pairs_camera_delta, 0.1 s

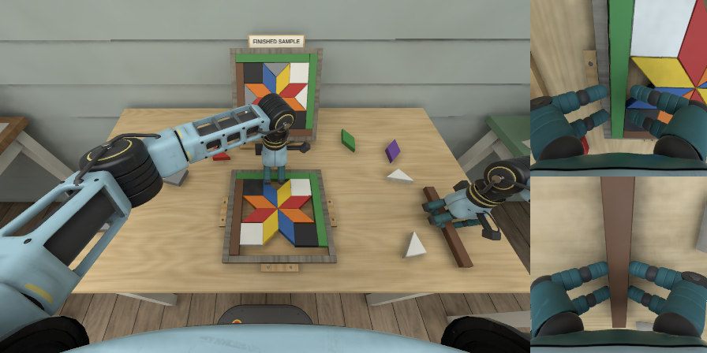R 480 122 600, 1 57 82, -100 -1 2, 19, tips 19 -17 108, 19 18 109, -19 18 109, -19 -17 108. L 24 -9 654, 0 57 82, 1 82 -57, 24, tips 19 20 109, 19 -20 109, -19 -20 109, -19 20 109. Base. Head 0 55. Camera 567, 0 -57 -82

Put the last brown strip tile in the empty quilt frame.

R: position x=-6 y=-10 z=-16 rotation rx=-0.1 ry=-0.8 rz=-1.0 grip=-15 thumb thumb_x=+0 thumb_y=+5 thumb_z=-3 index index_x=+0 index_y=-7 index_z=-4 middle middle_x=+0 middle_y=-7 middle_z=-5 ring ring_x=+0 ring_y=+7 ring_z=-4 | L: position x=-49 y=-7 z=-9 rotation rx=-0.1 ry=-2.6 rz=-3.7 grip=+1 thumb thumb_x=+0 thumb_y=+0 thumb_z=+0 index index_x=+0 index_y=+0 index_z=+0 middle middle_x=+0 middle_y=+0 middle_z=+0 ring ring_x=+0 ring_y=+0 ring_z=+0 | base forward=+0 left=+0 turn_left=+0.0
